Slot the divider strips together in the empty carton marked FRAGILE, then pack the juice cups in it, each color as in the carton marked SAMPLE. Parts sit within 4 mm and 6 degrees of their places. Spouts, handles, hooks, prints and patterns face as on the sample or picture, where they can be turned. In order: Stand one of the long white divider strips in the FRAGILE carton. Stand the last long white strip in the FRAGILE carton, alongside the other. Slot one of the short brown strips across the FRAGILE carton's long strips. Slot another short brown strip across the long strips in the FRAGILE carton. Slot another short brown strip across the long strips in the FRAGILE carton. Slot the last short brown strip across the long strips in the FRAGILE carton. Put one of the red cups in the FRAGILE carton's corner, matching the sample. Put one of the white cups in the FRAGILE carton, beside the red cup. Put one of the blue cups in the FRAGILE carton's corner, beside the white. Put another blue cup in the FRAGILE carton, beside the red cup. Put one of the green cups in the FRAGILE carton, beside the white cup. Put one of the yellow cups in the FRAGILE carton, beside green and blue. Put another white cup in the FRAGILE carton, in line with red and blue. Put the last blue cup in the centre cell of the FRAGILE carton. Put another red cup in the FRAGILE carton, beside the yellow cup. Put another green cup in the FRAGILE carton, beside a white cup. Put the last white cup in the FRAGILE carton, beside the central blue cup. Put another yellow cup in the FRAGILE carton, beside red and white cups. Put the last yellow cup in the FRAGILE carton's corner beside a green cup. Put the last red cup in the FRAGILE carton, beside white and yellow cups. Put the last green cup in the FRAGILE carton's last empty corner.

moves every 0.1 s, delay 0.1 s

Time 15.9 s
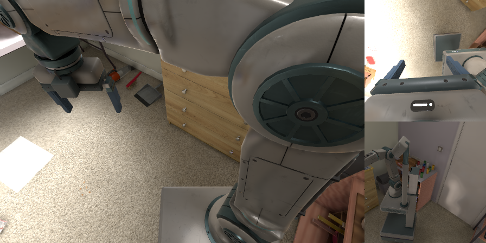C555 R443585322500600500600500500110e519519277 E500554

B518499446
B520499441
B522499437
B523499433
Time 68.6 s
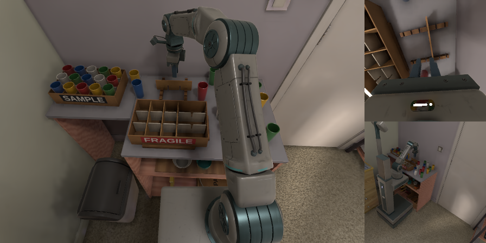C555 R489642423500600499512501599022e522556344 E500554

R499517509
R499510501501499500500
R500504500
hold
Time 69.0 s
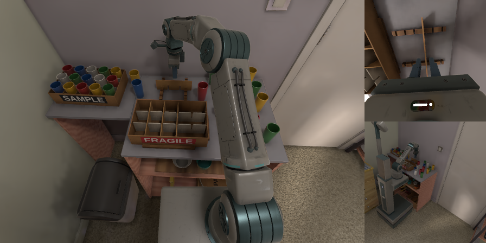C555 R488648426500600500503500600022e522564349 E500554

hold
hold
R501508500
R502516500
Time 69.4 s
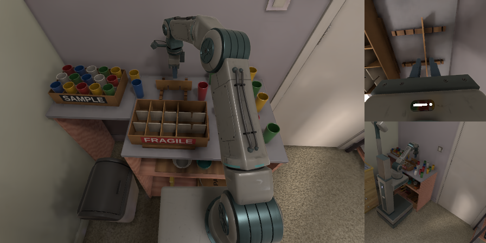C555 R488648427500600500504500600022e522564349 E500554

R502524500
R501526500
R501523500
R500517500
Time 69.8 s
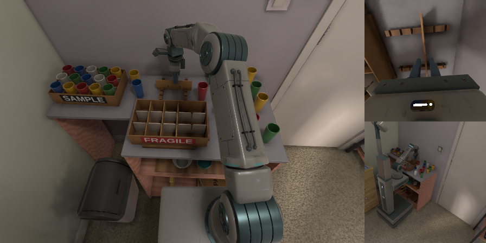C555 R489658427500600500504500600022e522567351 E500554

R500509500
R500504500
R500500500
hold
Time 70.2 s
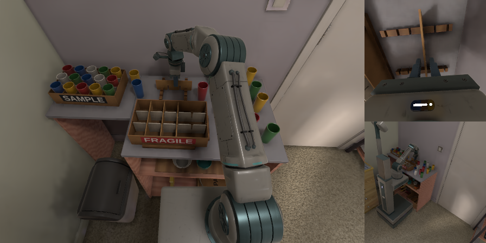C555 R489662427500600500504500600022e521569352 E500554

hold
hold
R500500500500500500478
hold
hold
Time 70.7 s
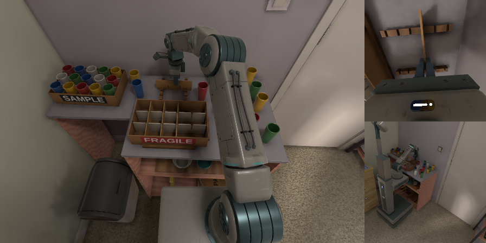C555 R489662427500600500504500600003e521569352 E500554

hold
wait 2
R500491500
R500480500
R500467499
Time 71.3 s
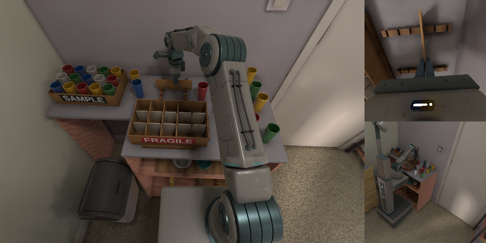C555 R489659427500600500504500600003e521568351 E500554

R501460499
R501452500
R501449498500502500500
R505457484500508500500
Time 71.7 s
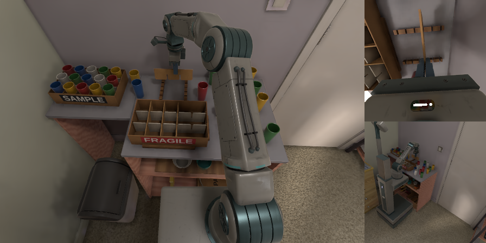C555 R489641427500600500504500600003e522562348 E500554

R509469469500515500500
R512483460499524500500
R512495457499530500500
R512501456499532500500
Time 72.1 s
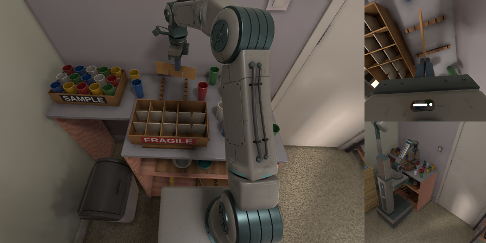C555 R493630413500600500531500595003e525547337 E500554

R513500455500533500500
R513499455500533500500
R513500456499533500500
R514500456499534500500
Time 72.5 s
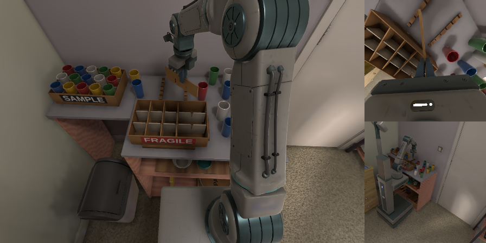C555 R498630394500600501572500569003e526534321 E500554

R513500456499534500500
R513500455499533500500
R513502457500532500500
R512511461500529500500
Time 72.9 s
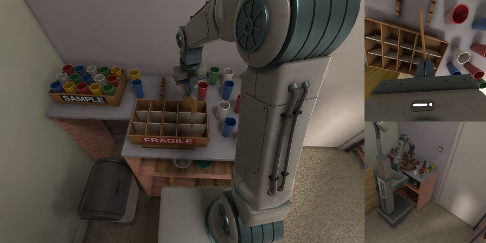C555 R504630375500600500597500526003e527525305 E500554

R510519467499525500500
R505523482499515501500
R502521494500506500500
R500513500500501500500
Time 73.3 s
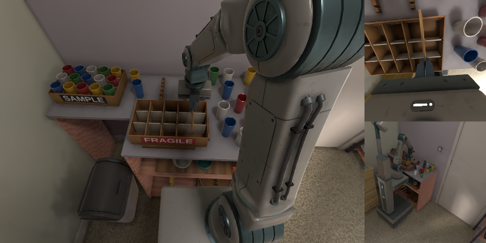C555 R507638364500600500600500496003e527522298 E500554

hold
hold
hold
R500503500
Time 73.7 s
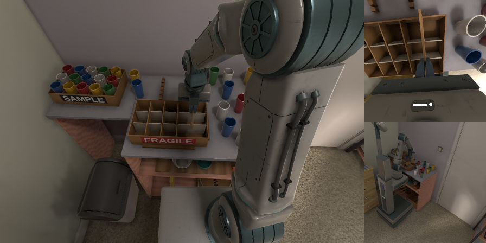C555 R507640364500600500600500496003e527523300 E500554

R500507499
R500512499
R500514500
R500516500
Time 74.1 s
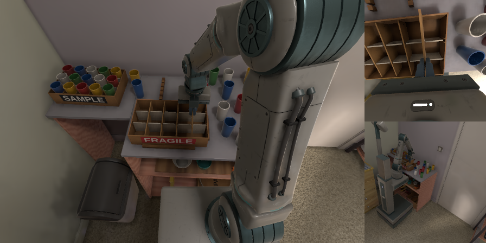C555 R507644364500600500600500496003e526524302 E500554

R500518501
R500523501
R500527501
R500527501
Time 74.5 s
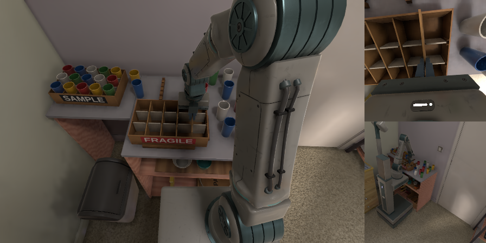C555 R507652364500600500600500496003e525526307 E500554

R500522501
R500516501
R500511501
R500506501
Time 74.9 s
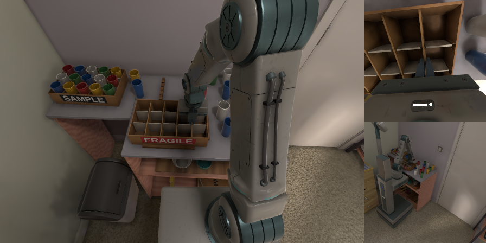C555 R507660364500600500600500496003e523530314 E500554

hold
hold
R500504501500500500519
hold
hold
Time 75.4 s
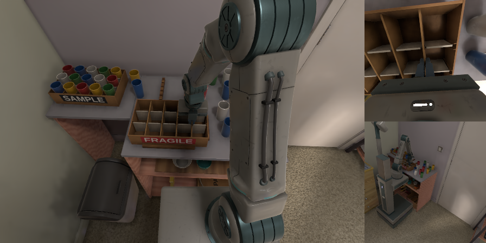C555 R507660364500600500600500496007e523530315 E500554

hold
hold
hold
hold
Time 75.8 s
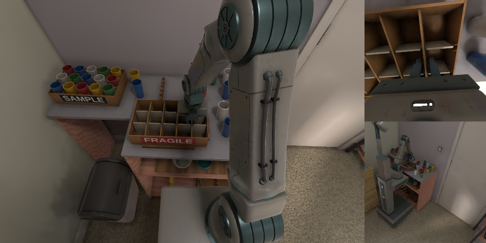C555 R507661364500600500600500496022e523531315 E500554

R500491500500500500540
R500480500500500500540
R500468500500500500525
R501461502
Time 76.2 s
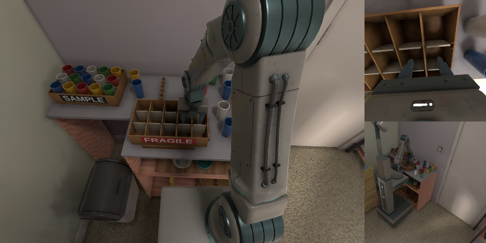C555 R507656364500600500600500496067e524529312 E500554

R503460511
R507464522
R510478535
R513491544
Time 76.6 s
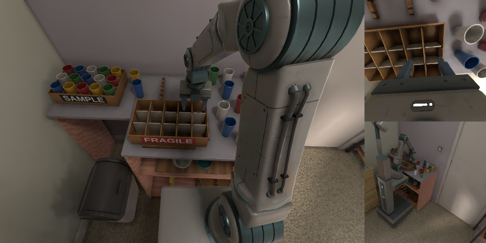C555 R509639370500600500600500496067e527525304 E500554

R514499548
R514500548
R514500548
R514500548
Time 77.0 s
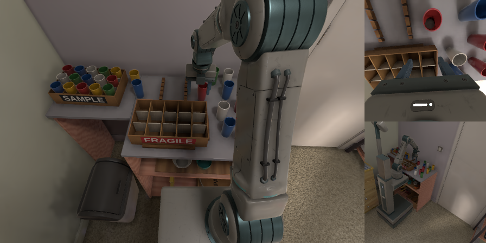C555 R515639391500600499600500496067e528531316 E500554

R514503545
R512505540
R508509529
R505511517
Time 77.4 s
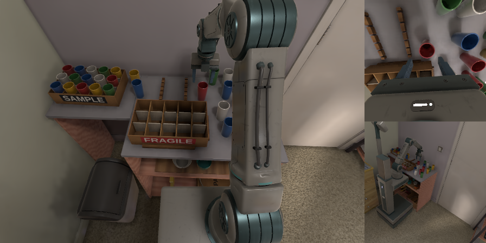C555 R520640409500600499600500496067e529540330 E500554

R502508506
hold
hold
hold
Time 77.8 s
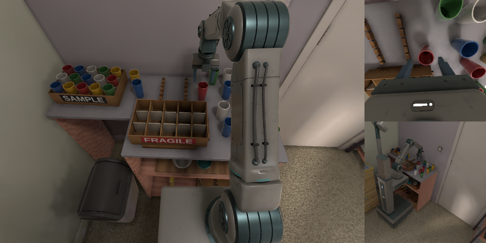C555 R521643412500600499600500496067e529544334 E500554

R501505500
R502511499
R502517499
R501519499
